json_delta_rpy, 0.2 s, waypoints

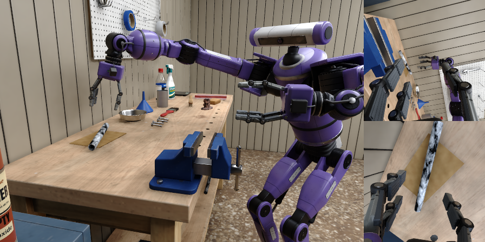R 824 -336 1030, 22 -10 -97, -88 41 -24, 80. L 587 205 1107, 70 -71 0, 0 0 100, 70. Camera 1099 724 1229, -50 -83 -25, -86 52 1

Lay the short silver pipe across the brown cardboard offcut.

{"done": true}
